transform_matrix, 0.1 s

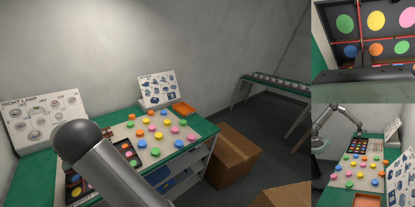R 550 239 35, 1 0 -100, -1 -100 0, 2. Base. Camera 9 103 709, 73 -45 -52, -52 -85 0
matrix: 1.000 -0.009 0.011 0.550 -0.009 -1.000 0.000 0.239 0.011 0.000 -1.000 0.035; gripper: 0.002
base: 0.000 0.000 0.000

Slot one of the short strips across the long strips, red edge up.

gripper: 0.018
